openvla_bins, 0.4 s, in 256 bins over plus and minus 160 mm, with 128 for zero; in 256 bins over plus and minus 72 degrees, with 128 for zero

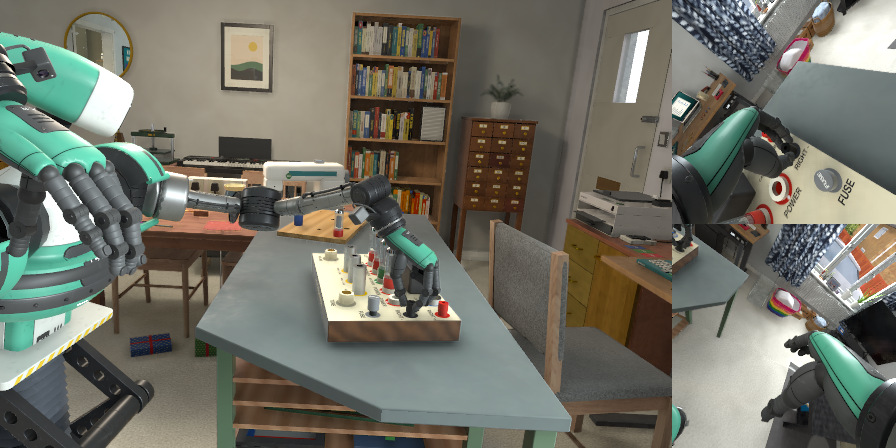R -243 24 461, -4 97 24, 99 8 -13, 96, tips 15 -12 123, 21 106 124, 4 106 125, -13 107 122, -28 104 102. L 141 146 930, -7 97 24, -90 -16 40, 10, tips 15 -34 123, 24 -59 125, 6 -58 124, -10 -42 56, -22 -42 51. Base. Camera 433, 5 -97 -24

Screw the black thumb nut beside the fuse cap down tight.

128 128 128 128 128 128 255 128 128 128 128 128 128 128 128 128 128 128 128 128 128 128 129 127 127 123 201 146 1 128 133 129 128 125 129 128 125 129 128 128 128 128 128 128 128 128 128
